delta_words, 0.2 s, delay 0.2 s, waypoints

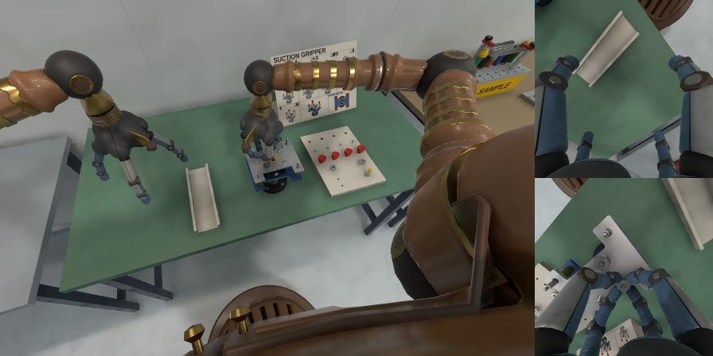R -18 611 513, 0 100 0, -40 0 92, 19, tips 0 -20 178, 19 0 177, 1 19 178, -20 1 178. L -353 525 389, 0 100 0, 30 0 -95, 195, tips 0 110 179, 110 0 179, 0 -110 179, -109 0 179. Camera 770, 0 83 55, 100 0 0

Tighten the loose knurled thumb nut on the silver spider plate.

R up 2 cw 15 close 14t500525484i466502475m499465475r535497475 L right 0 tipaway 0t500499500i499500500m500501500r500500500
